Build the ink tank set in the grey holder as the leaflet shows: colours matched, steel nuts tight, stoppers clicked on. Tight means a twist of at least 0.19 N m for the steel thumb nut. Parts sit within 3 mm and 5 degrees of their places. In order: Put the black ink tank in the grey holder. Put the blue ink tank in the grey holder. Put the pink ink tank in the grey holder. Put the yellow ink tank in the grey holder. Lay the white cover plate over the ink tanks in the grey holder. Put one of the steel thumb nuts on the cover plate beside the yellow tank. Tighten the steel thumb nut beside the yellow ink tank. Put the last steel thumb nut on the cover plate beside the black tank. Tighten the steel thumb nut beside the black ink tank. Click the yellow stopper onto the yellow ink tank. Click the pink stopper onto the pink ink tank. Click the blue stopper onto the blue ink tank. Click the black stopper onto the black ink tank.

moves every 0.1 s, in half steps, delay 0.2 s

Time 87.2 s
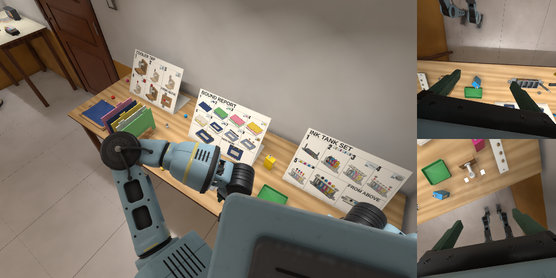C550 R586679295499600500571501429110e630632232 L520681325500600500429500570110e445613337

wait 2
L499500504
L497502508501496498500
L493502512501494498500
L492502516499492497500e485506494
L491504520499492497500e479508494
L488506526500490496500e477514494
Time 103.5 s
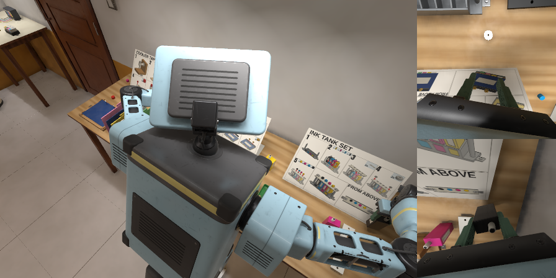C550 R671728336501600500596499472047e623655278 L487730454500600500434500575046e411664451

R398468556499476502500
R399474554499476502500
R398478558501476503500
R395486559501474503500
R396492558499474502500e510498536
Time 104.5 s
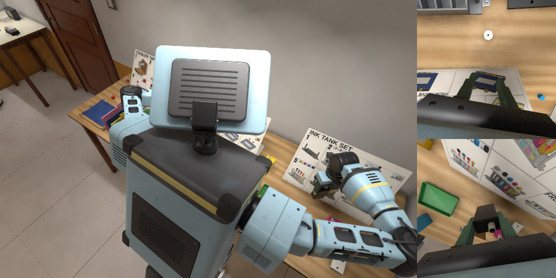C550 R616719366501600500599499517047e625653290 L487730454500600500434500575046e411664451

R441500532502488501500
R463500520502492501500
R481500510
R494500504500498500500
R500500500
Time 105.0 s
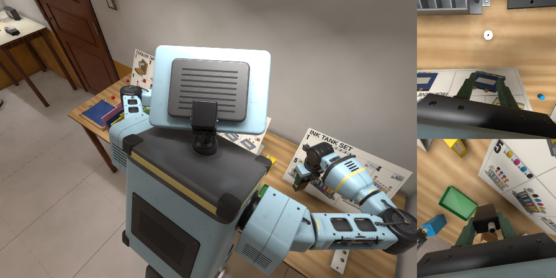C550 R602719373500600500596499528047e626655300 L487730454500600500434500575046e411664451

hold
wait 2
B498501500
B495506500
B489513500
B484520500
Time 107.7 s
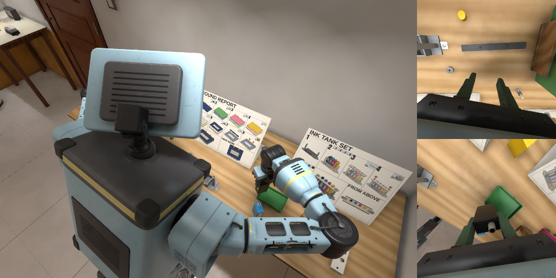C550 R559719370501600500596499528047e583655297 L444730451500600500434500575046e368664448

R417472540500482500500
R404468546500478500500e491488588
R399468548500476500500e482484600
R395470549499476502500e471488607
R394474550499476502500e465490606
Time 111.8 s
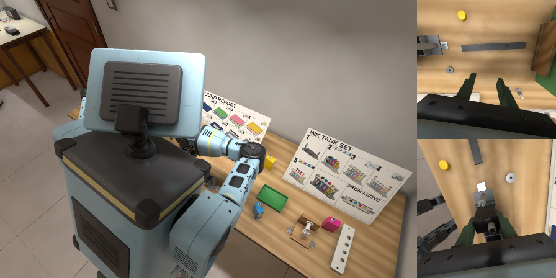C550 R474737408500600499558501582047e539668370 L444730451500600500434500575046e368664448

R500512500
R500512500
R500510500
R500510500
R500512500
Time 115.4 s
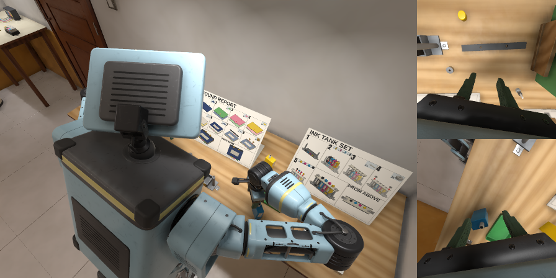C550 R548727355500600500488499599069e583653291 L444730451500600500434500575046e368664448

R517500487
R506500496
hold
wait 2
R500522500498502499503e503502510
R501544498498502499495e503506514
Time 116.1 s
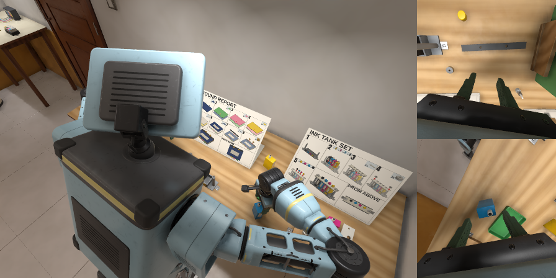C550 R555727350500600500481500598069e581652280 L444730451500600500434500575046e368664448

R501550498
R500546500500500500494
R498540499
R500534500
R500520500
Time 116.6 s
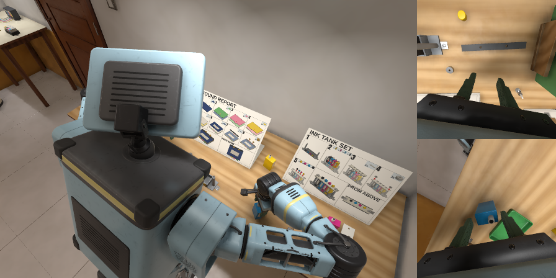C550 R555737350500600499482501598062e582655283 L444730451500600500434500575046e368664448

hold
R500500500
R500500500500500500468
hold
hold
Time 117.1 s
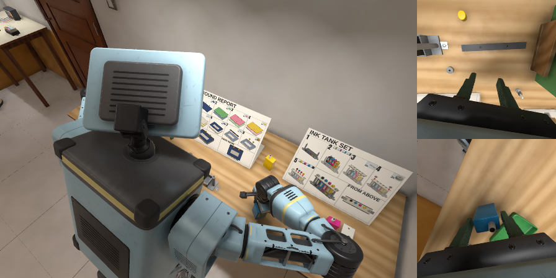C550 R555741350500600499482501598062e582656284 L444730451500600500434500575046e368664448

hold
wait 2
R499476502
R492450505500504500500
R467434526501512498500
R438432546500522500500e511478562
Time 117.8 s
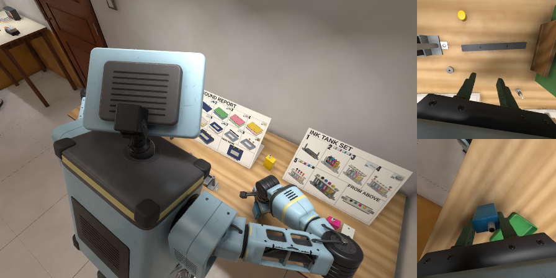C550 R555740350500600499482501598047e582656284 L444730451500600500434500575046e368664448

R420430560500526500500
R414432564500528500500
R412432566500530500500
R412434566500530500500e486470620
R409444569499530502500e473468626
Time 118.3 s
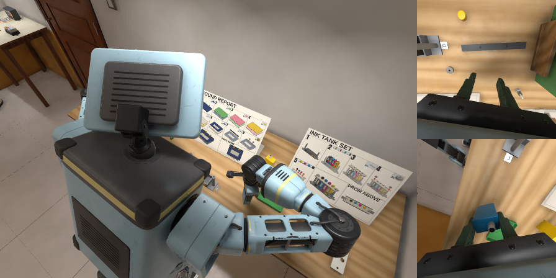C550 R536720363501600500503500600047e583649307 L444730451500600500434500575046e368664448

R404458575501532503500e461476629
R400482576502532501500e450492629
R397500577502532501500e436500628
R398518575502530501500
R400526574502528501500
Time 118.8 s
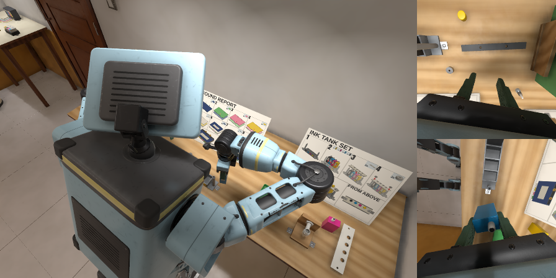C550 R513709380501600500529500596047e574644335 L444730451500600500434500575046e368664448

R409528569502528501500
R420524562502524501500e426516573
R440518546502518501500
R461512530502512501500
R484506515
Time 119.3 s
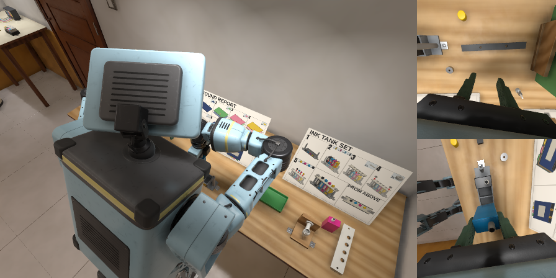C550 R487714398500600499553500585047e554649362 L444730451500600500434500575046e368664448

R496502505
hold
hold
hold
R499516502498500499500
R499536502497502501500
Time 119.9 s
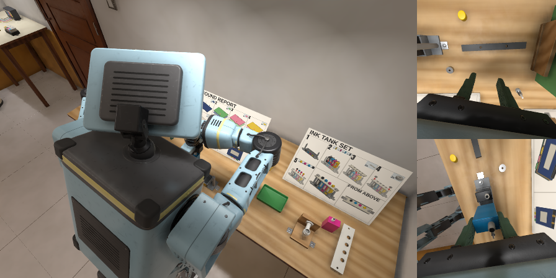C550 R481716403500600500557500582047e549650366 L444730451500600500434500575046e368664448

R499554502
R500560500
R500554500500498500500
R500542500
R500522500
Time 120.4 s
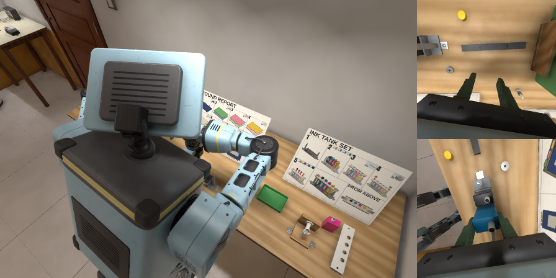C550 R481726403500600499558501582047e548656366 L444730451500600500434500575046e368664448

hold
hold
R500500500
R503504499
R503510499
R501512498e497500501
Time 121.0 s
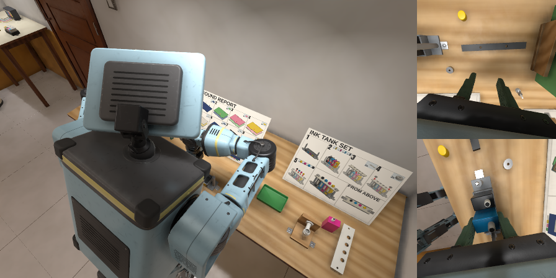C550 R481732403500600499557501582047e547660366 L444730451500600500434500575046e368664448

R500512500
R500510500500502500500
R501512498
R500510500
R500512500
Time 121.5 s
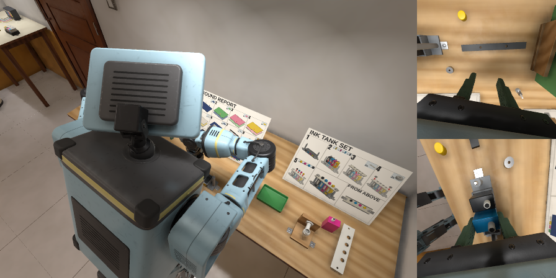C550 R482735403499600498558502582047e547661366 L444730451500600500434500575046e368664448

R498512499
R500512500
R500510500
R500510500
R500512500
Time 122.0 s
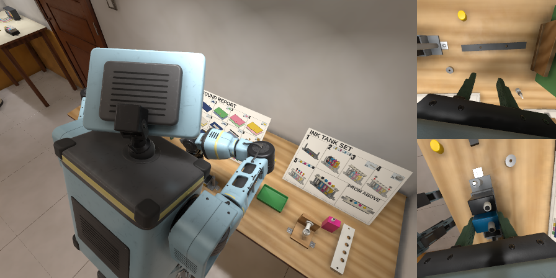C550 R481738403499600498558502581047e546663366 L444730451500600500434500575046e368664448

R500512500
R500512500
R500500500
hold
hold
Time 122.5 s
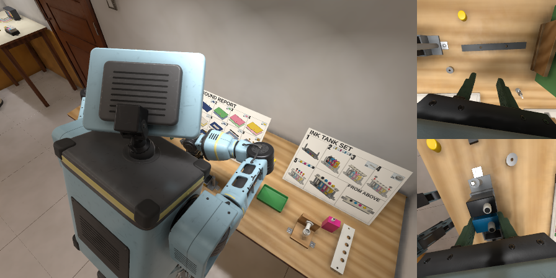C550 R481740403500600499558501581047e546664366 L444730451500600500434500575046e368664448

hold
hold
hold
R500500500500500500515
R500500500500500500513
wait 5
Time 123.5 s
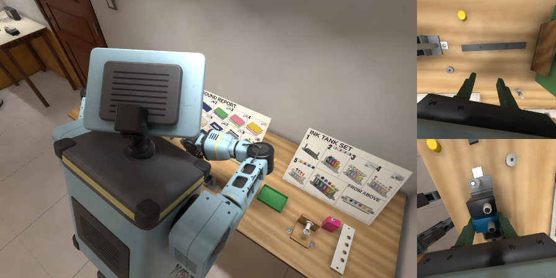C550 R481740403499600499558501581047e546664366 L444730451500600500434500575046e368664448

hold
R500492500
R500470500
R510450497500508500500
R532440484500528500500
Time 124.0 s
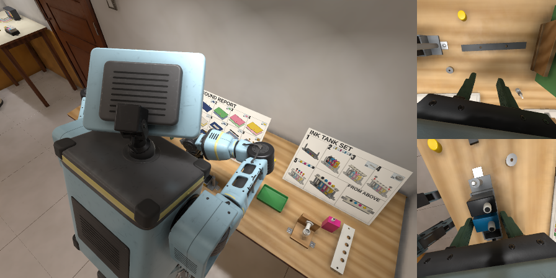C550 R481738403499600498558502581060e546664366 L444730451500600500434500575046e368664448

R559450473500552500504
R582474462500572500500e571480439
R596494452499584502500e575490423
R601500452500590500500
R601500452500590500500
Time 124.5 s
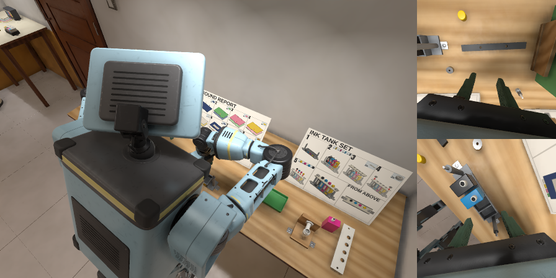C550 R496727396499600499587501550064e558657358 L444730451500600500434500575046e368664448

R601500452500590500500
R601500452500590500500e553496398
R601500452500590500500e544492397
R601500452498590499500
R601500452498590499500
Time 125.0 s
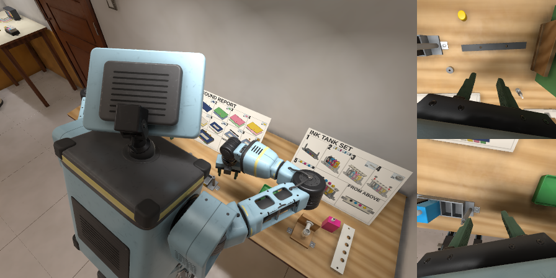C550 R523727384498600501595502468064e576657332 L444730451500600500434500575046e368664448

R601500452500590500504
R602500450500590500500
R601500452500590500500e505490410
R603500453501590498500e501488417
R603500453499590497500e497494422
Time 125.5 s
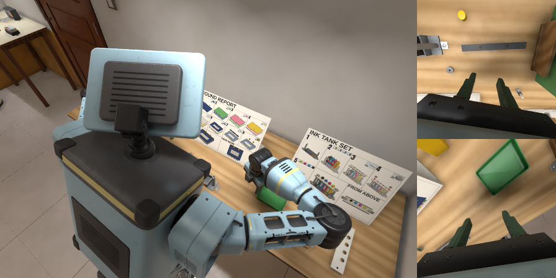C550 R551727371499600501539501408068e583656304 L444730451500600500434500575046e368664448

R602500450498590499500e493496431
R601498452500590500500e492492442
R603500453500590500500
R603500453500590500500
R601500452500590500500
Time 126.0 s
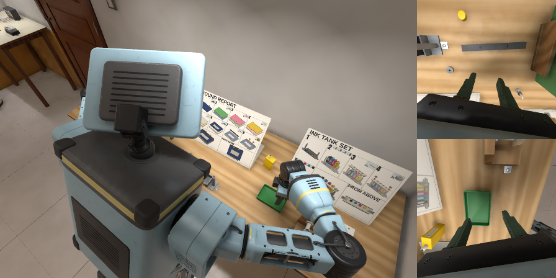C550 R578727358499600501457500410068e582654284 L444730451500600500434500575046e368664448

R601500452499588497500
R601500452499588497500
R601500452500590500504
R601500452500590500500e499494497
R598500453501586498500
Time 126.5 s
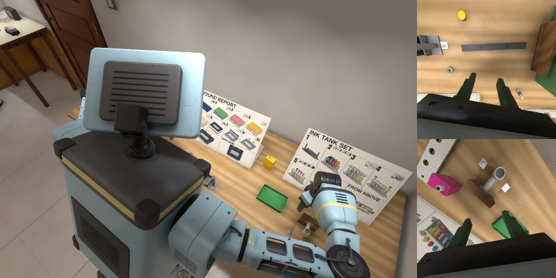C550 R606727346500600500404500472068e580654276 L444730451500600500434500575046e368664448

R590498458499578497500
R573500465498564499500
R553498477501546498500
R533500485501528498500
R514500492501514498503
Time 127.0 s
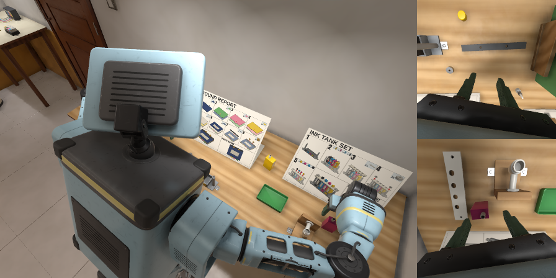C550 R629727335499600500409499542072e580654278 L444730451500600500434500575046e368664448

R503500499
R500500500498500499495
hold
hold
hold
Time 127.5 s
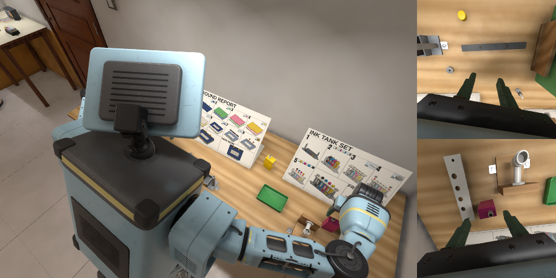C550 R632727334500600500414500550070e581654279 L444730451500600500434500575046e368664448

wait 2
R499522502500498500496
R500544504500498500494
R500552504
R501548503
R500542500
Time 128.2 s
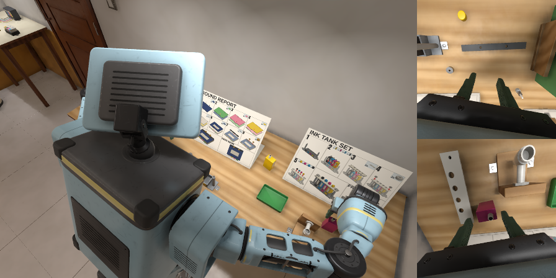C550 R632733334500600500413500549064e581656280 L444730451500600500434500575046e368664448

R500534500e502504511
R500520500
R500506500502500501503
hold
R501500498500500500463
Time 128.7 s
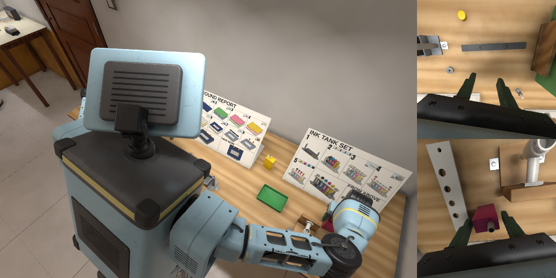C550 R632742335500600500413500549067e581659284 L444730451500600500434500575046e368664448

hold
hold
hold
hold
hold
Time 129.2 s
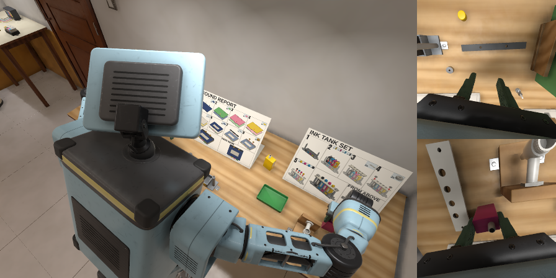C550 R632742335500600500413500549047e581659284 L444730451500600500434500575046e368664448

R500474500
R500446500500494500500
R500416500500468500500
R497396501500442500500
R492386505500424500500
R479392511499414502500
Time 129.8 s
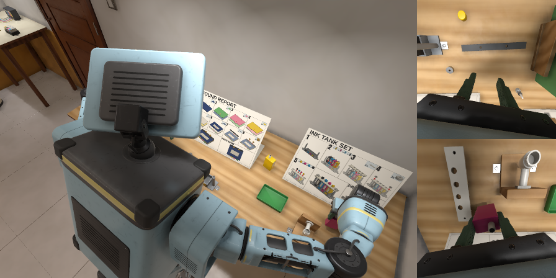C550 R632728335500600501406500535047e581655280 L444730451500600500434500575046e368664448

R454416521497408501500
R426444533497408501500
R402474545499408502500e497488486
R390492551499410502500
R382500555499412502500
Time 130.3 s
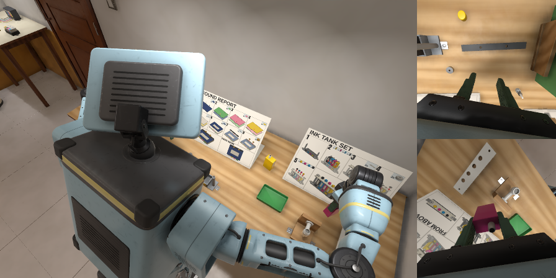C550 R620706340501600500411501455047e580650274 L444730451500600500434500575046e368664448

R379500556499414502500
R379502556499414502500
R379502556499414504500
R379502556499412504500e512494549
R380502554499412502500e512492560
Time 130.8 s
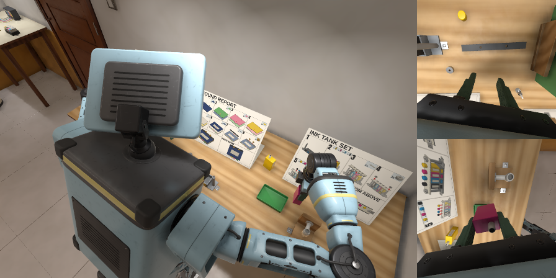C550 R585705355501600500479500402047e581649278 L444730451500600500434500575046e368664448

R382502555501414503500e511496568
R382504555499414502500e510500583
R382498555500414500500e507496592
R381500552499414502500e499498600
R383500553499414502500e492500608
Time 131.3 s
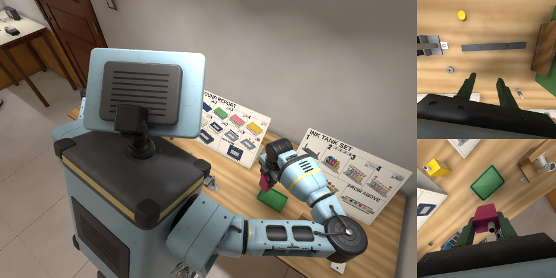C550 R557705368500600500551499414047e583648293 L444730451500600500434500575046e368664448

R382500555499414502500e486498614
R383502553500414500500e475500619
R384498555502414501500e462498620
R384500553500414500500e452498619
R384500553499414502500e440500616
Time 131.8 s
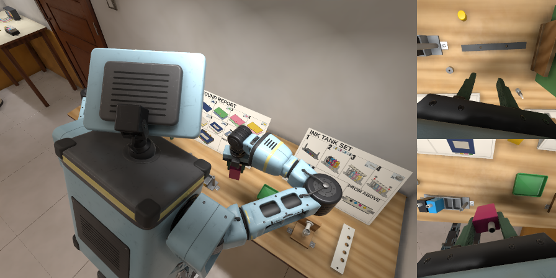C550 R525705381501600500597499478047e579647323 L444730451500600500434500575046e368664448

R383502553499412502500
R390508551500414500500
R415528539500418500500
R444546526502426501500
R474550512502446501500
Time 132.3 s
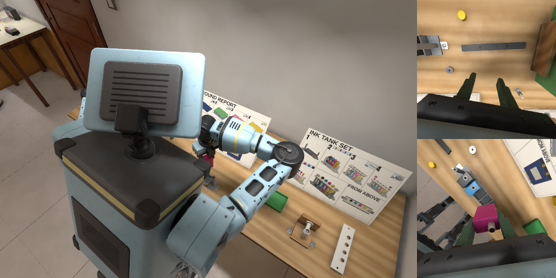C550 R494707395501600499583500555047e562648354 L444730451500600500434500575046e368664448

R492540504500464500500
R498524499500482500500
R500508500
hold
hold
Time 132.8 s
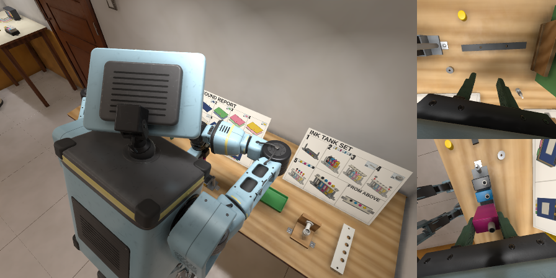C550 R489717397500600500558500582047e556654360 L444730451500600500434500575046e368664448

hold
R501516503499498502500e500502500
R500534504
R499552502
R500560500
R500554500500500500500
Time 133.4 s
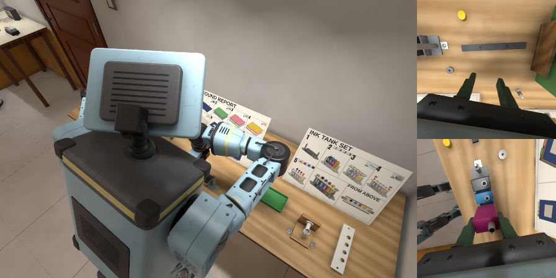C550 R489723398500600499557501582047e555657360 L444730451500600500434500575046e368664448

R500540500
R500522500
hold
hold
hold
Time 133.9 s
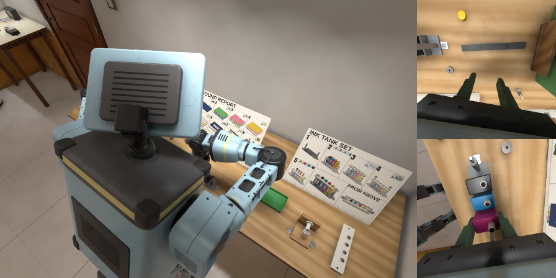C550 R489732398500600499557501582047e554663360 L444730451500600500434500575046e368664448

R500502500
R500508500
R501512498
R501512498
R500512500
R500512500
R500510500
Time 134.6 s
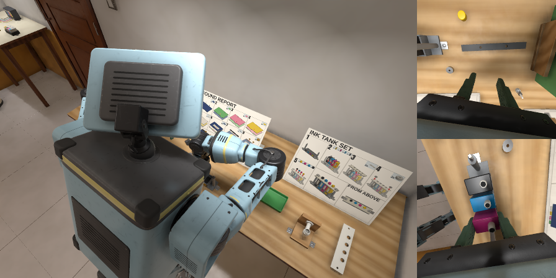C550 R489734397500600499557501582047e554664360 L444730451500600500434500575046e368664448

R500510500
R500512500
R500512500
R500512500
R500510500
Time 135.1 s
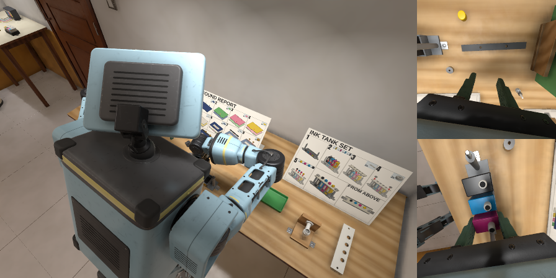C550 R489738398500600499557501582047e554666360 L444730451500600500434500575046e368664448

R500510500
R500512500
R500512500
R500500500
hold
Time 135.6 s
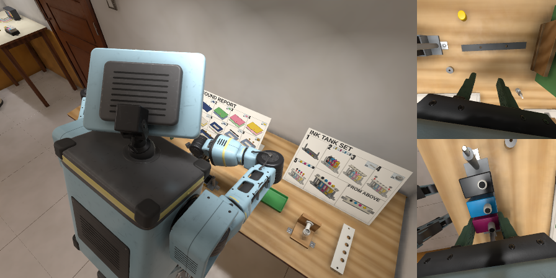C550 R489740398500600499557501582047e554667359 L444730451500600500434500575046e368664448

hold
hold
hold
hold
R500500500498500499515
R500500500498500499513
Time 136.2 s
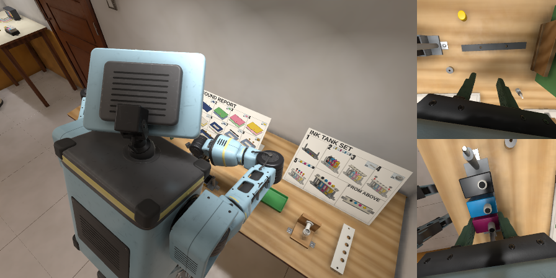C550 R489740398500600499557501582047e554667359 L444730451500600500434500575046e368664448

hold
hold
R500492500
R500472500
R508450503
